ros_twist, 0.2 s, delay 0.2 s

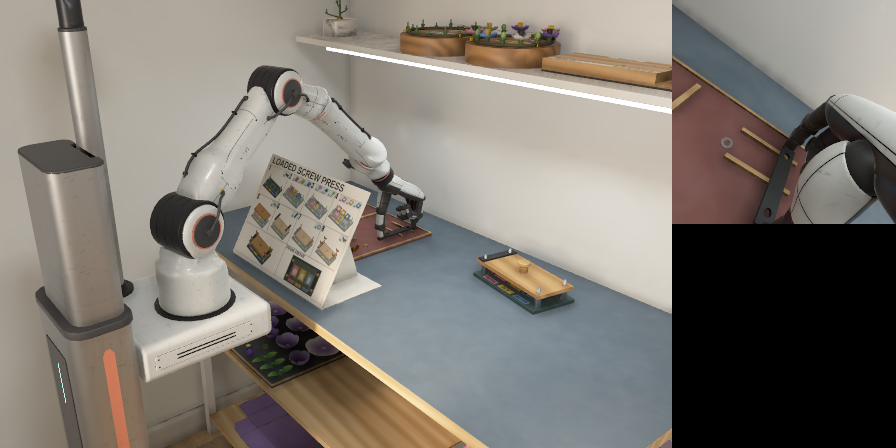R 798 146 26, 1 0 -100, 100 -5 1, 72, tips 21 2 177, 21 129 178, 9 61 101, -14 57 91, -30 56 81. Base. Camera -478 -1168 799, 57 72 -38, 78 -62 -1

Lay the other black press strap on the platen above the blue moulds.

twist: {linear: {x: 0.001, y: -0.006, z: 0.108}, angular: {x: 0.00, y: 0.00, z: 0.00}}
gripper: {position: 0.056}
thumb: {thumb_x: 0.000, thumb_y: 0.000, thumb_z: 0.000}
index: {index_x: 0.000, index_y: 0.000, index_z: 0.000}
middle: {middle_x: 0.000, middle_y: 0.002, middle_z: -0.008}
ring: {ring_x: 0.000, ring_y: 0.005, ring_z: -0.010}
little: {little_x: 0.002, little_y: 0.004, little_z: -0.005}
cmd_vel: {linear: {x: 0.000, y: 0.000}, angular: {z: 0.00}}
